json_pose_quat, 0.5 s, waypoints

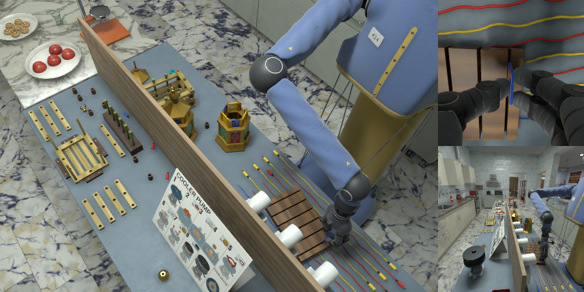R 574 344 887, 0 6 -100, 9 99 6, 0, tips 0 -11 176, 15 11 178, -15 11 178. Base. Camera 1185 537 2202, -30 -47 -83, -85 53 0
{"arm": {"position": [0.574, 0.344, 0.887], "rotation": [0.002, -0.043, -0.999, -0.031], "gripper": 0.000, "thumb": [0.000, -0.011, 0.176], "index": [0.015, 0.011, 0.178], "middle": [-0.015, 0.011, 0.178]}, "base": [0.000, 0.000, 0.000]}

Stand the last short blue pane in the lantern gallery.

{"arm": {"position": [0.575, 0.340, 0.908], "rotation": [0.002, -0.043, -0.999, -0.030], "thumb": [0.000, 0.000, 0.172], "index": [0.015, 0.002, 0.175], "middle": [-0.015, 0.003, 0.175]}}
